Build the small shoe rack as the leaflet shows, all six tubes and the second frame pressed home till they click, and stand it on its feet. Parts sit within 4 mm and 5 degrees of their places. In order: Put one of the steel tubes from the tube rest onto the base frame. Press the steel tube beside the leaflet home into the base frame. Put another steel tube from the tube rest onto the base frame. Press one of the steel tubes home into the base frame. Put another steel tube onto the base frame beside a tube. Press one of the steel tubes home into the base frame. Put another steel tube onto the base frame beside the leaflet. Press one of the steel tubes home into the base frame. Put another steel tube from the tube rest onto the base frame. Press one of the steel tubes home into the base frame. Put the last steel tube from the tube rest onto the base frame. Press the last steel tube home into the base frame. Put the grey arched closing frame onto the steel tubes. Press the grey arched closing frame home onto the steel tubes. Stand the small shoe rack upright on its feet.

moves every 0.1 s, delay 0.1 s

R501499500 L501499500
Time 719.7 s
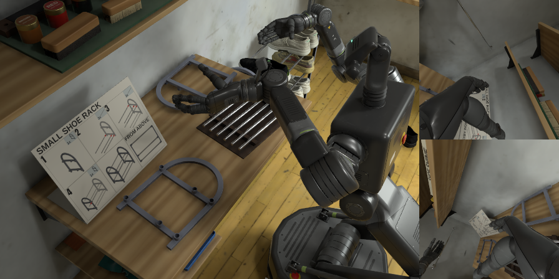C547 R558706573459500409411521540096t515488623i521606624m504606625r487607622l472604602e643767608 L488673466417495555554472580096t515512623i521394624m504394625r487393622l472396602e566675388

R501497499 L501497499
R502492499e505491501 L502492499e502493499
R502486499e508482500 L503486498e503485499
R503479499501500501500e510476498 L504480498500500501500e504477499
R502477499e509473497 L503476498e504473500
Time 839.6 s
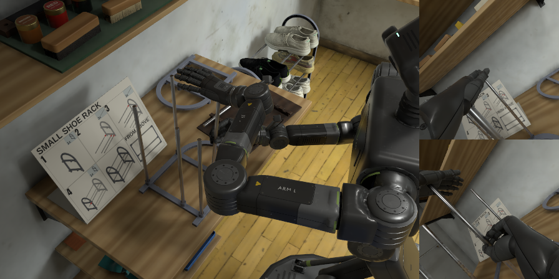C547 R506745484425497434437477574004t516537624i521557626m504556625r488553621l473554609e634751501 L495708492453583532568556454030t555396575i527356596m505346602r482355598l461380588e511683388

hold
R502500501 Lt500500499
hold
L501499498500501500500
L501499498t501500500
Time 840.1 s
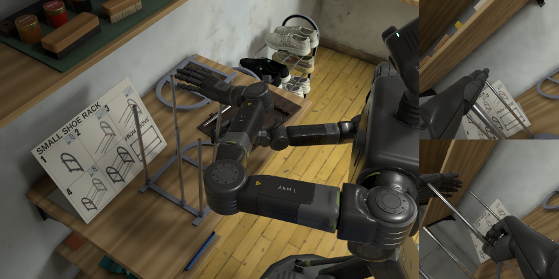C547 R506745485425495434437477574004t516537624i521557626m504556625r488553621l473554609e634751502 L495708492453583531568556454030t555396574i527356596m505346602r482355598l461379588e511683388

L500499498500500500500t502500500
hold
L501499499t499500500
Lt499500500
R500499498 L501502499t498500501
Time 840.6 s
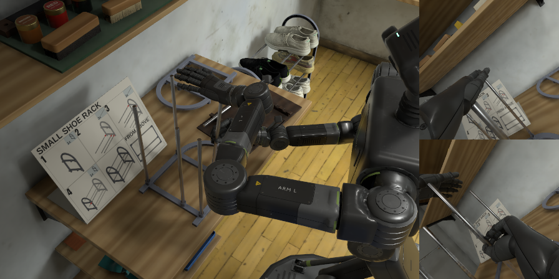C547 R506745485425495434437476574004t516537624i521557626m504555625r488553621l473554609e634751502 L495708492453583531568556453030t556396574i527356596m505346602r482355598l461379588e511683388

R499500498501500499500 L500505498
R497502497 L500510498t498499501
R496502496502500499500 L500513498
R496501496 L501515499t500499500
R498499498 L500515499t497499500
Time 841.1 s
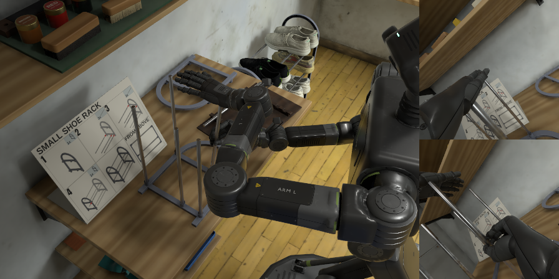C547 R505747484425498434437476574001t513538624i521555625m504555624r488553621l473554609e633751502 L495711491454583531569556453029t555396575i527356596m505346602r482355598l461379588e511685388

R499500499t502512496m500498499l500499500 L500519499t498499500e501508500
L499522499t501500500
R499500500500500499500 L497526499t503501500
L496530499t505502499
Rt503511497 L495532499t502501500
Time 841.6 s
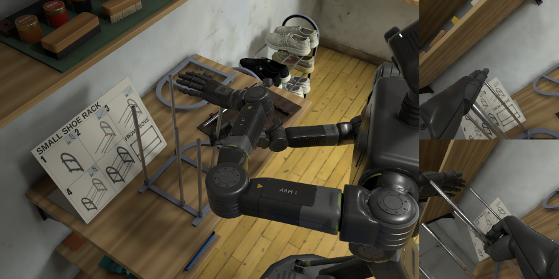C547 R505747483425498434437476574000t513540623i521554625m504553624r488552621l473553609e633752501 L497712492457584532570554453029t555396574i527356596m505346602r482355598l461379588e512686388

L494533499t502501500
R497501501 L497501501500500500500t501500500
hold
Rt502511496i500493497m500498499
R501500499i500492497
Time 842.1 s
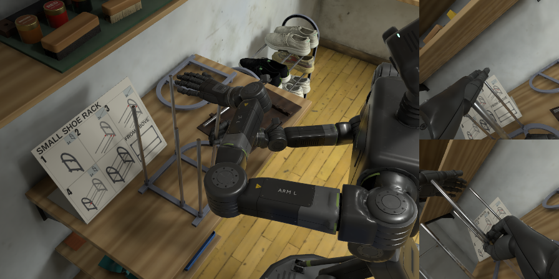C547 R504747484425498434437476574000t515541624i521554625m504553623r488552621l473553609e632752501 L496713492461587530573549452030t557396574i527356596m505346602r482355598l461379588e511685388

hold
Ri499493498 Lt500501501
Ll500501500
Rt500509497r500497498 Lt499500501
hold
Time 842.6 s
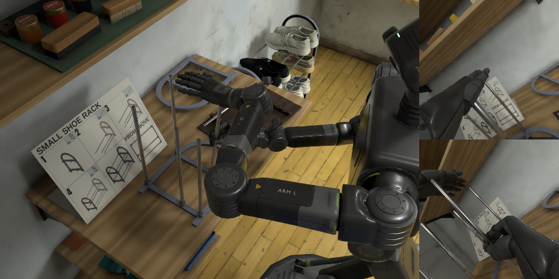C547 R505747484425498434437476574000t516541623i521554625m504552623r488552621l473553609e633752501 L496712492459585531571552453030t556397575i527356596m505346602r482355598l461380589e512686388

Ll499496495
hold
L498502498t501500500
R499499499500500499500 L496502498
R497499499501500498500 L493502497t499500499
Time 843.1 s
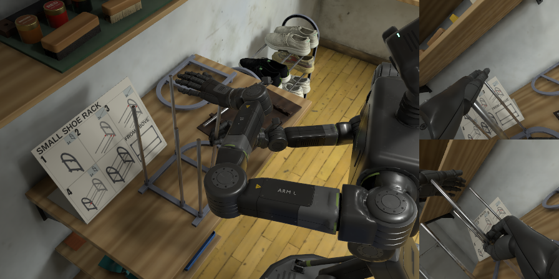C547 R505747483425498434437476574000t515541624i521554625m504552623r487552621l473553609e633752501 L496712492458585531571552453030t557397575i527356596m505346602r482355598l461379588e512686388

R497499499501500497500 L491502496t497499499
R497499499501500497500 L491502496t494498500
R497499499501500497500i500492497m501498499r500498499l500499500 L491502496t498499500e498497494
R497499499 L490502497t497499500
R496499499501500498500 L490503496
